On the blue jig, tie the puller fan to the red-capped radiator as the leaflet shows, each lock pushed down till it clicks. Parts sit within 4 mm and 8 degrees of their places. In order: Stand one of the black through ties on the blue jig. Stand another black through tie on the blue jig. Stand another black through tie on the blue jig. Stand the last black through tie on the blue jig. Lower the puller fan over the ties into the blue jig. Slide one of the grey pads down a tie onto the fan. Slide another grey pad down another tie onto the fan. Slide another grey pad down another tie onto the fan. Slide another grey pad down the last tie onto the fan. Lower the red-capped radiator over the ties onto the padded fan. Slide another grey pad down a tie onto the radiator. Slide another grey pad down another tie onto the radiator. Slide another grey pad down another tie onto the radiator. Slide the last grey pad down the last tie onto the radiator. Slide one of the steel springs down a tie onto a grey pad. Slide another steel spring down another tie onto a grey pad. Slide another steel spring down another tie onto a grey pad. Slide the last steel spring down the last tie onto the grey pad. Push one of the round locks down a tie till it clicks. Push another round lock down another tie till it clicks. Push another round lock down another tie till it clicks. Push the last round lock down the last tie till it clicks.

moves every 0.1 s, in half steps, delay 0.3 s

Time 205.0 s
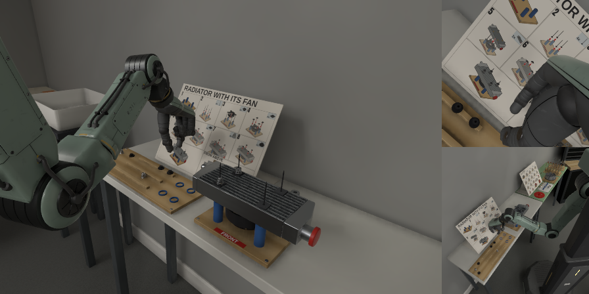C522 R469582449500600499552501585012t519534649i521578651m508552590r486549580e439560344

R422526563502508502500
R422526563502508502500
R420528561502506500500
R420528561502506500500
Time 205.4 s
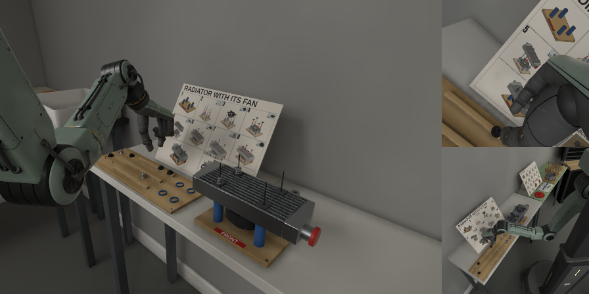C522 R451589463500600499558500582012t519534649i521578651m508552590r486549580e434557353

R421526561500506502500
R421524561500506502500
R425524558502506500500
R433524555502504500500
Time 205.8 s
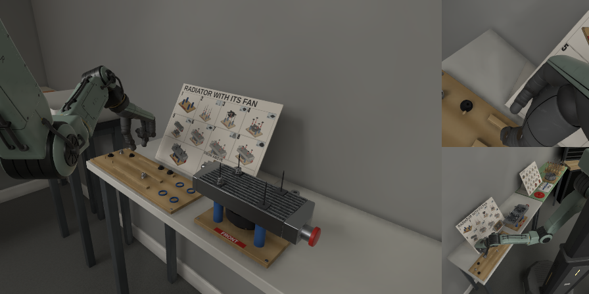C522 R433595477500600499562500578012t519534649i521578651m508553590r486549580e427552364

R447518542
R463510529502502502500
R482506513
R495502505
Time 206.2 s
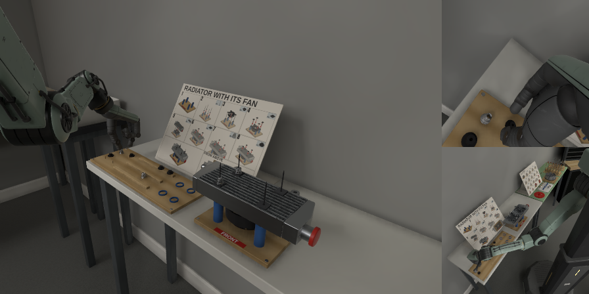C522 R417601490500600499565500576012t519534649i521578651m508553590r486549580e419542378

hold
R502498500
hold
hold
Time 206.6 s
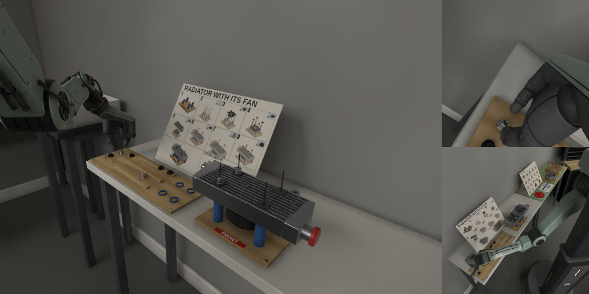C522 R413602493500600500566500575012t519534649i521578651m508553590r486549580e416538383

R500514500
R500526500
R500526500
R500518500
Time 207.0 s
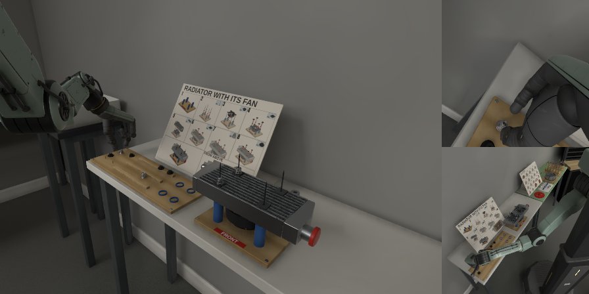C522 R413602493500600500566500576012t519534649i521578651m508552590r486549580e416538383

R500508500
hold
hold
Rt500504500i500495500
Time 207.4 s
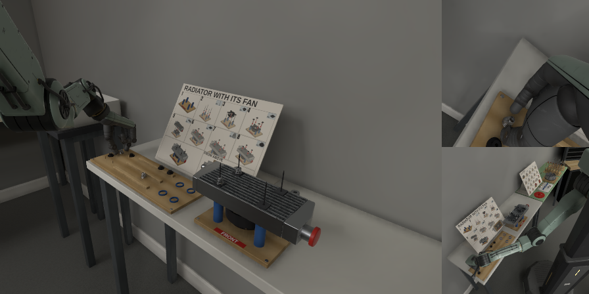C522 R413607493500600500566500576012t519534649i521578650m508553590r486549580e416537384

Rt500505500i500494500
Rt500505500i501493500
Rt500505500i501493500
Rt500504500i501493500
Rt500504500i501493500
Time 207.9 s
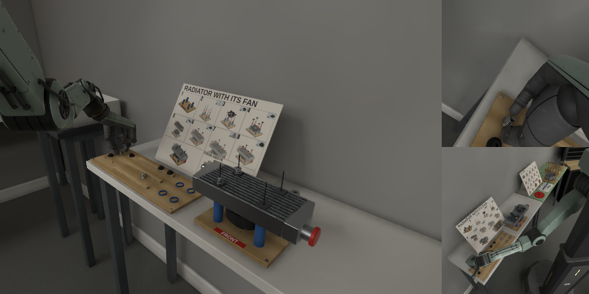C522 R413607493500600500566500575007t519537649i521574651m508553590r486549580e416537384

Rt500503499i501495498m500500499
Rt501505498i501494497m500500496r500500497
hold
Rm500500496r500500496
